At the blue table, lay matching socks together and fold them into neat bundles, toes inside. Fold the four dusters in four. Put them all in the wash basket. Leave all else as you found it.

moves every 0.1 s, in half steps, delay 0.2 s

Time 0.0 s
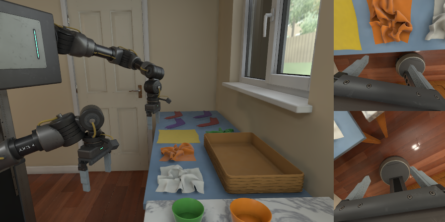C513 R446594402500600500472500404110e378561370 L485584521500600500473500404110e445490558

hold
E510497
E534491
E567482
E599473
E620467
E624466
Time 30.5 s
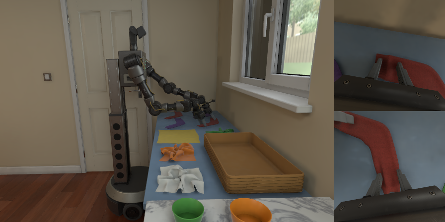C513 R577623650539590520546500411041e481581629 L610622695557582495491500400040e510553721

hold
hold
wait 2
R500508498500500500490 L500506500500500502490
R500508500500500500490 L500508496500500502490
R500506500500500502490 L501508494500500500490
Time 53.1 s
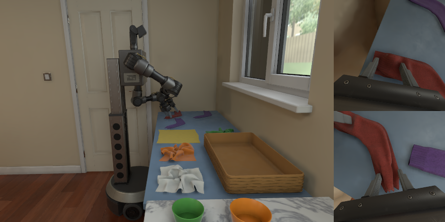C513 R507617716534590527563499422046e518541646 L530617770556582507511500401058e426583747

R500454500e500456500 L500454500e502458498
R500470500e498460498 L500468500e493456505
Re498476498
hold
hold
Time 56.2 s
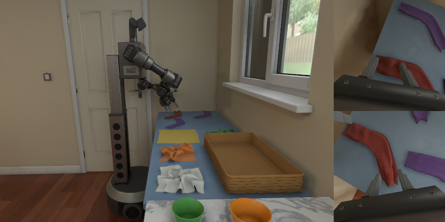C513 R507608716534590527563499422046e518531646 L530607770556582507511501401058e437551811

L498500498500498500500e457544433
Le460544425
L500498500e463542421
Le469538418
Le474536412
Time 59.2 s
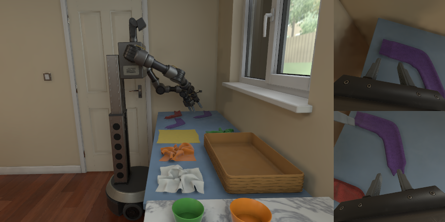C513 R567611718540588526554500416042e524521646 L596610768553585501502500400046e490557771

R542500501 L547500497
R526498501500502498500 L530500497
R512500499 L514500500
R504500500
hold
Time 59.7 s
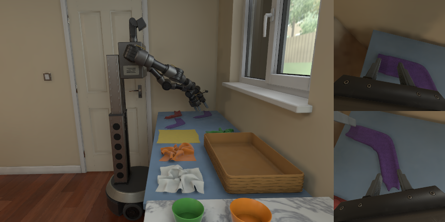C513 R578611719541588525553500415042e522520653 L607611767553585500501500400046e503548769

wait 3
R500500500
Re495516493
Re491528487
Re490532485
Re487530486 L500500500500500502500
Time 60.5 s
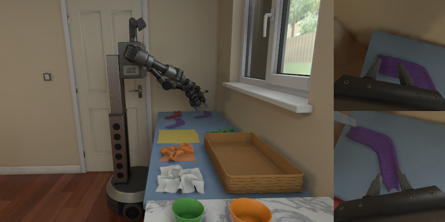C513 R578611719541588525553500415042e521523652 L607611767553585500501500400046e503549769

Re485532486 L500500500
Re483532488
Re483534490
Re481534492
R500502500e481532494 L500500500
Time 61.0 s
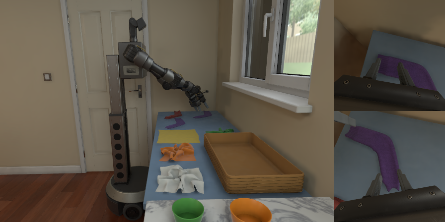C513 R578611719541588525553500415042e517531649 L607611767552585500501500400046e503548769

R500508498e484520500 L500508500
R500516500e489510507 L500518500
R498528500 L500528500
R498534500 L500534500
R500538500 L502536500
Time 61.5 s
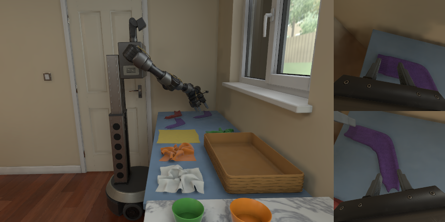C513 R578613719541588525553500415042e513536650 L607613767552585500501500400046e504548768

R500536500 L502536498
R498528500 L500528498
R498520498 L498520498
L500510500
hold
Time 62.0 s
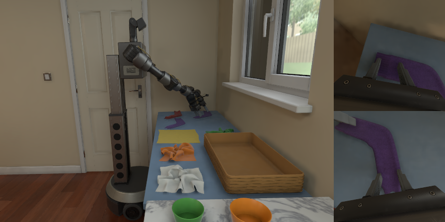C513 R578622719541588525553500415042e510535656 L607622767552585500501500400046e508545766

R500500500
hold
hold
hold
hold
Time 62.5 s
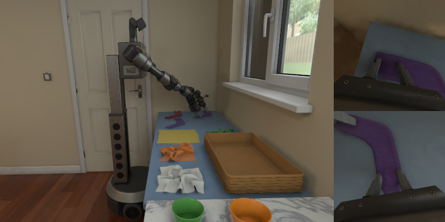C513 R577623718541588525553500415042e510535657 L607622767552585500501500400046e508544766

R500502500
R500504500 L500504500
hold
L500504500
R500506500 L500506500
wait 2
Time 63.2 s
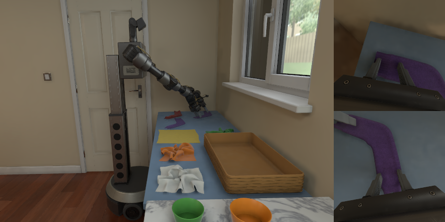C513 R578623718541587525553500415042e510535658 L607623767552585500501500400046e509544766

R500506500500500502500 L500506500
hold
hold
R498506498500500500490 L500506500500500500490
R498506498500500500490 L500506496500500500490
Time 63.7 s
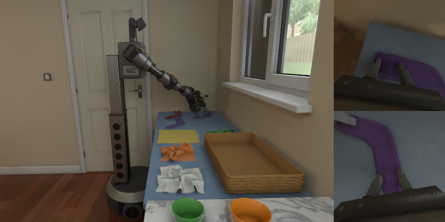C513 R578623719541588525553500415042e510534658 L607623767552585500501500400046e509544765

R500506498500500502490 L499508494500500500490
R500506498500500502490 L499508492500500502492
L499506492
L499506494
hold
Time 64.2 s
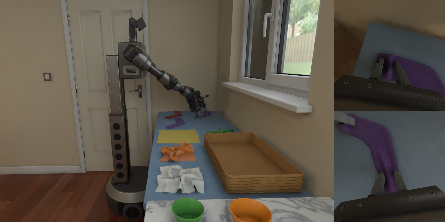C513 R578623719541588526553500415027e510535658 L607623766552585500501500400030e508544765

L500506496
hold
hold
R500508498498500500490 L500506498500500500490
L501508494500500500490
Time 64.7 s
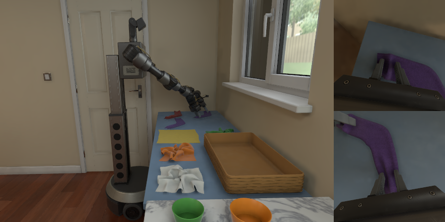C513 R578623719541588526553500415027e510535658 L607623766552585500501500400030e508544765

R498506498 L499506492500500500490
R500506498500500502500 L499508492500500502496
R500506498500500502497 L499508492
L501508492
hold
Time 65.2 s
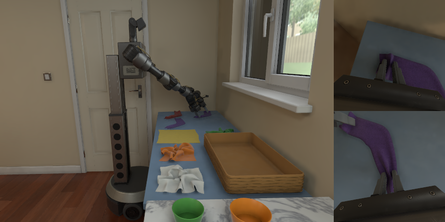C513 R578623719541588526553500415014e510534658 L607623764553585501501500400016e508545764

hold
hold
R500508496500500500493 L498506498500500500492
R500508496500500500493 L498506496500500500492
R498506496500500502495 L499508494498502502492
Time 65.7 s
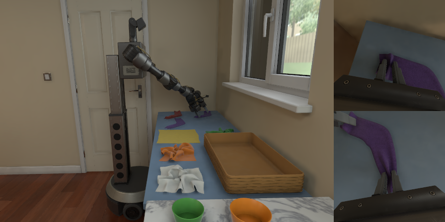C513 R577623719541588526553500415007e510534658 L608623764553585501501500400016e508545764

L501508494498502502494
R500508498
hold
hold
hold
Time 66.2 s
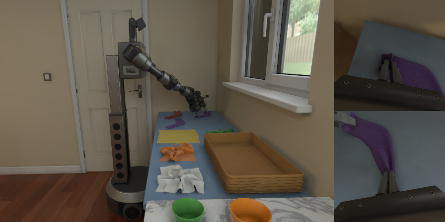C513 R577623719541587526553500415003e510534658 L607623763553585500500500400004e508545764

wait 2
R498494498 L496494498
R496478498 L494478497
R494458497 L494458499
R490442499500500500500 L492442499
R488434499 L488432501
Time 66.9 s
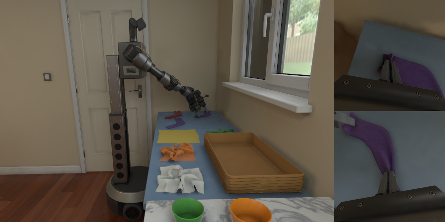C513 R577619719541588526553500415003e512537651 L607619763552585500500499400004e504548765

R486432498 L488430499
R483436490 L483436490500498500500
R476444477500498500500 L474444477
R470466460500496500500e500518446 L464466462500498500500
R464486448500496500500 L457486451500496500500
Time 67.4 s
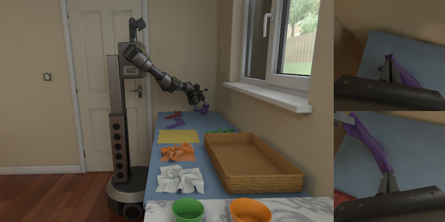C513 R573603717541588526553500415003e514539639 L603603762552585500501500400004e497554767

R461498439500496502500 L454500442500496500500
R459502439500494502500 L452502440500496500500
R460504441 L454502442500494500500
R460504441500496500500 L454502444
R460502441500496500500 L454502446500496500500
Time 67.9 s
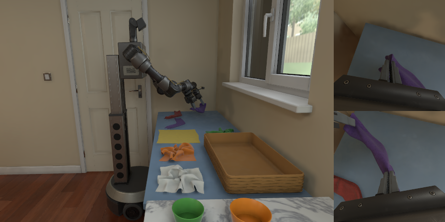C513 R564600703540588527556500417003e509547622 L592600748552585502504500400004e487561763

R460502441500494502500e478514441 L452502444500496500500
R461502439498494502500 L454500442500494500500
R461502439498494500500 L454502442
R458504441500496500500 L454502444500496500500
R460502441500496500500 L452502446500496500500
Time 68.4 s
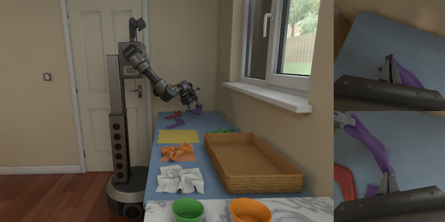C513 R553600688539588528560500420003e503551607 L580600734552585505509500400004e480564763

R460502441500494502500 L452502444500496500500
R461502439 L452502444500496502500
R461502439500496500500 L454500444500496502500
R462502441500494500500 L456500445500496500500
R462502443 L456500445500496500500
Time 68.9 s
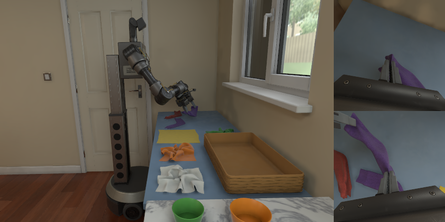C513 R542600670537588530563500422003e494553591 L566601718552585507513500401004e480564766

R460502443500496500500 L454502446500494500500
R460500441500494500500 L454500444500494500500
R459500439 L452500444
R461500439500494500500 L452500442500496502500
R462502441 L454504444500496502500
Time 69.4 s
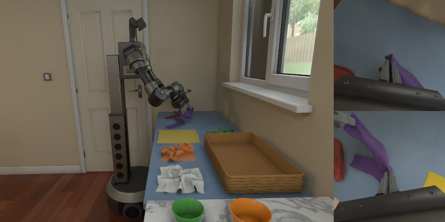C513 R533600656536588532566500425003e484551574 L555601705552585509517500402004e487560766

R464512446500496500500 L458510447500496500500
R467524450500496500500 L461522453500496500500
R472540465e442496463 L470540466
R474556483 L472556485
R466558502 L466558502
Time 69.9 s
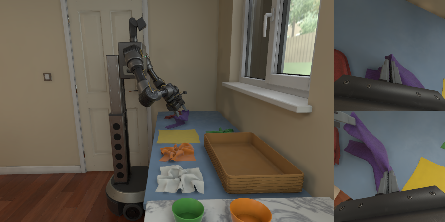C513 R522605641535588533569500427003e470548561 L543605691552585511521500402004e492559758

R456552515500500500500 L456552513
R456544517 L456544517
R462538514 L462538516
R473528509 L475528511
R483520506 L483520506
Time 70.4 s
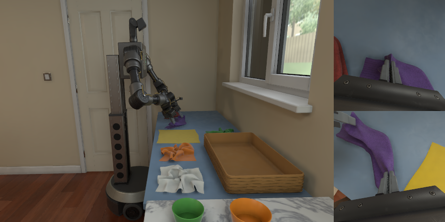C513 R514617643535588533569500427003e456553562 L534617693552585511521500402004e489560762

R491510505 L492510503
hold
L500500502
hold
hold
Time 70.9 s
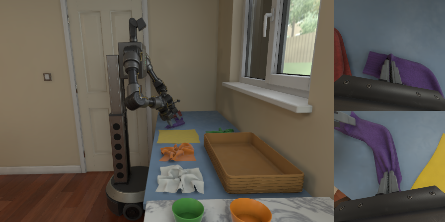C513 R510621645535588533569500427003e453555563 L531621694551585511521500402004e489560762

R500506502 L500506502
R500510504 L500510504
R500508504
hold
hold
L502504502
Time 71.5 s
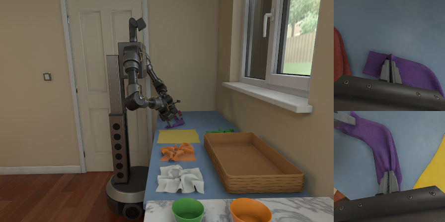C513 R510622645535588533569500427003e453555564 L531622694552585511521500402004e488560763

R500502500
R500504500
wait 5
R500504500500500500521 L500504504500500502522
L499504510
L498504514
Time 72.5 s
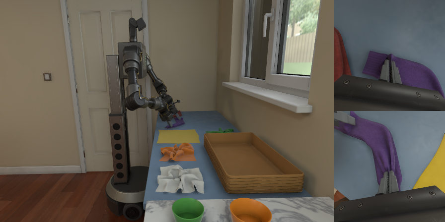C513 R510622645535588533569500427003e453555564 L531622694551585510521499402005e488561763

L499502512
L499502508
hold
hold
hold
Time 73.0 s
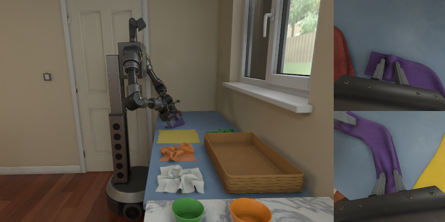C513 R510622645535588533569500427023e452555564 L531622697551585510521499402026e487561765

hold
R502504500500500502518 L500502502502500500520
L499502506
L499502510500500500500
L499504512
L499504510
hold
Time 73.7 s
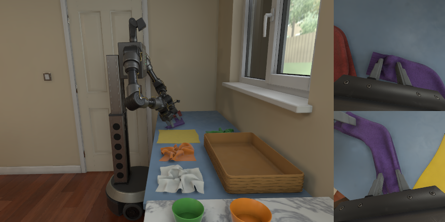C513 R510622645535588533569500427041e453555564 L530622698551585511521500402046e487560767

hold
hold
L500502502502500500512
L500504504
L499504506500500500500
L499502506
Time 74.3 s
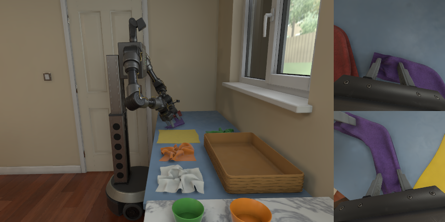C513 R510622645535588533569500427041e453555564 L530622699551585511521500402057e488560767

L501504508
hold
hold
R500500500 L500500504
R500488500 L500488504
